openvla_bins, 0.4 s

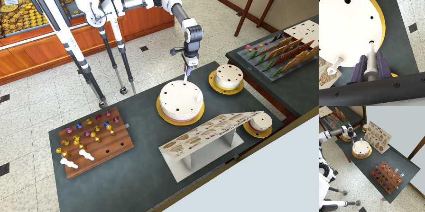R 153 -191 861, 2 53 85, -23 -82 52, 23. Base. Camera 825, -3 -54 -84

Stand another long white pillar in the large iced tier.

129 147 157 128 128 128 30 128 128 128
